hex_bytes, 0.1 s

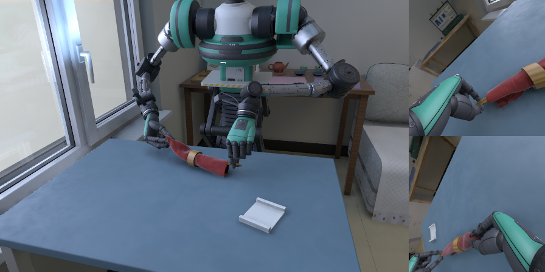R -135 414 950, 81 22 -54, -52 70 -49, 0, tips 16 36 126, 24 50 125, 7 50 127, -10 43 56, -22 42 51. L 82 433 818, 1 100 0, 41 0 91, 1, tips 16 -35 125, 16 -57 127, 6 -45 65, -10 -43 58, -22 -41 52. Base. Camera 478, -1 39 92, 100 3 0

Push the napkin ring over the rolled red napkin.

7F58087FC800805834FFF8008008008008008008008008008008008008008008008008258378007FE7D1FEF800800800800800800800800800800800800800800800800800800
